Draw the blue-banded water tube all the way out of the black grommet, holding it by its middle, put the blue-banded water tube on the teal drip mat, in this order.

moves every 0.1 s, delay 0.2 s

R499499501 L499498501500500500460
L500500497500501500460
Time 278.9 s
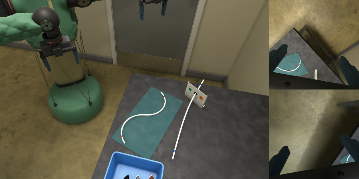C549 R426640405500600500592500539110e304599376 L527621478500600500592500540110e547604597

L501502492501503500460e502491489
R498498500 L505505482501505500460e504489481
L509509471502507500460e505483472
L512514463502510499476e504475465
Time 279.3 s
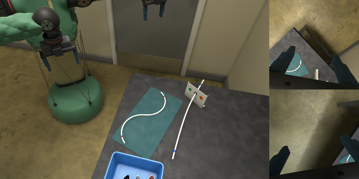C549 R426640406500600500592500539110e304599376 L528622474500600501593500536060e548601593

L513516457503512499500
L515515456503512500500
L515516455503513500500
L516516454502513499500e499474449
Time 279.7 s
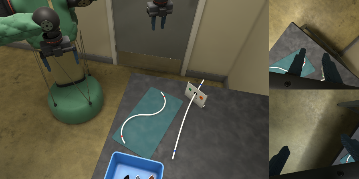C549 R426640405500600500592500539110e304599376 L534629457500600506598498521036e549591578

L516516454502513499500e498477447
L516516455502513499500e497482446
L516516454502513500500e496487443
R499499501 L516516453502512500500e494490441
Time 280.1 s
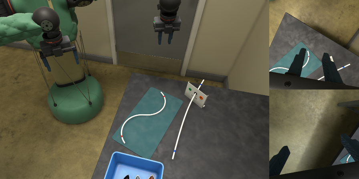C549 R426640405500600500592500539110e304599376 L541637437502599510600498501036e548582558

L515516455502512499500e493494441
L515518455502512499500e491496440
L516518456502512499500
L516519455502512499500e492515440
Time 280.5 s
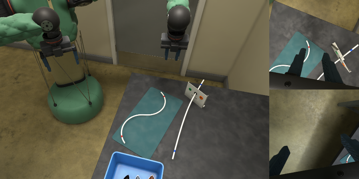C549 R426640405500600500592500539110e304599376 L548645417504599514599499484036e545578537

L516520455502511499500e492523441
L516523457502510499500e489522441
L515524458502510499500e484517441
L514525459501509499500
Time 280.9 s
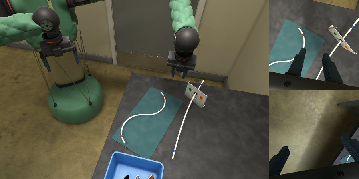C549 R426640405500600500592500539110e304599376 L555655398506598517595500468036e541584515

L514526460501508499500
L513528464501506499500
L510528470500504499500e480525451
L507523479
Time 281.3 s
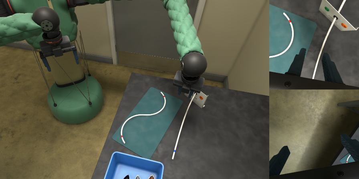C549 R426640405500600500592500539110e304599376 L561668381508598519590501457036e535592495

L505515487
L503507494
hold
L499498501
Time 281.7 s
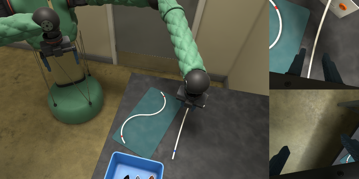C549 R426640405500600500592500539110e304599376 L564676374509598519590500456036e531597487

hold
hold
hold
L499498501
L498496502
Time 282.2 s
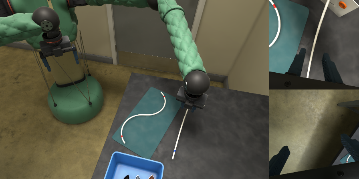C549 R426640405500600500592500539110e304599376 L564676374509598518590500455036e531597486

hold
hold
hold
L499503502
L500510503
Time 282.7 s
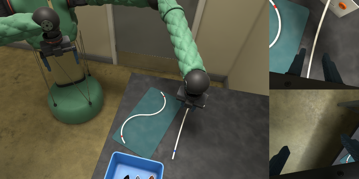C549 R426640405500600500592500539110e304599376 L564676374509598518590500456036e531597487

L501519504
L502525505
L502525505e496519488
L501522505e495516486
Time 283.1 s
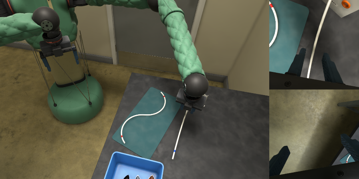C549 R426640405500600500592500539110e304599376 L564684375509598519590500456036e532601487

L500516504
L500512504500500500464
L500506503
hold
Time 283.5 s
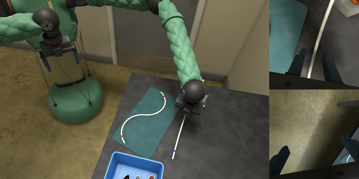C549 R426640405500600500592500539110e304599376 L565692377509598519590500456036e533604487

L499499501
hold
hold
hold
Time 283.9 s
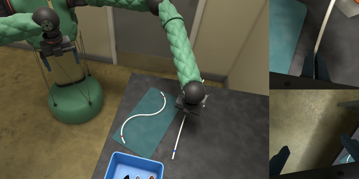C549 R426640405500600500592500539110e304599376 L566693377509598519590500456005e533605487

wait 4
L498497500
hold
hold
hold
L497495499498500501500
L496492497496500502500
L495487495493501503500
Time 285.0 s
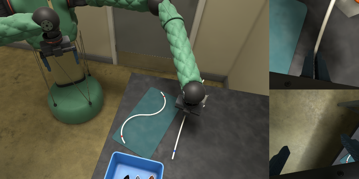C549 R426640405500600500592500539110e304599376 L565693377509598519590500456005e533604487

L493483494490501504500
L492480493489501505500
L492480491489501506500
L492480489489501506500
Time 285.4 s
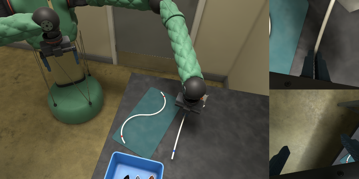C549 R426640405500600500592500539110e304599376 L563688374504600507589500455005e536603493

L490479488488501506500e501502501
L488477487489501506500e500503499
L486475484489502506500e499506496
L484475481490503505500e496505491
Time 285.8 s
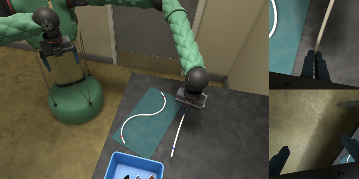C549 R426640405500600500592500539110e304599376 L559679368494599489588500453005e539602498

L482475478491503505500
L480476475493503504500
L479480475496504502500
L482485480498503501500
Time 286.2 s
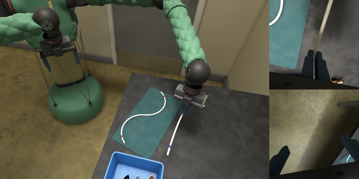C549 R426640406500600500592500539110e304599376 L554670361487597478587500450005e538602497

L489490488499502500500
L494493494
hold
hold
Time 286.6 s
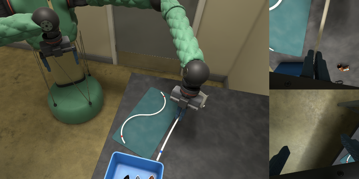C549 R426640405500600500592500539110e304599376 L548666353485596476584500446005e535602492

hold
hold
L495498505501501499500e495501491
L490499510501503499500
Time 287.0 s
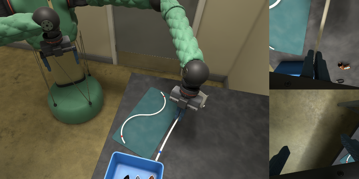C549 R426640405500600500592500539110e304599376 L547665353485596476584500446005e535602492

L483501517502506498500
L478507523504508497500
L474516525505510496500e502504502
L473526524506511496500e500506498
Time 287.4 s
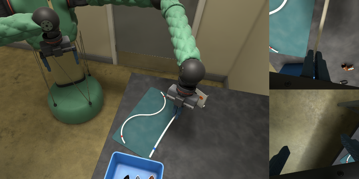C549 R426640406500600500592500539110e304599376 L541667359486597480580499440005e537600497

L475534520506510495500e498510492
L479540517507509495500e496514487
L484540514507508494500e494515482
L487536511506506494500e493514482
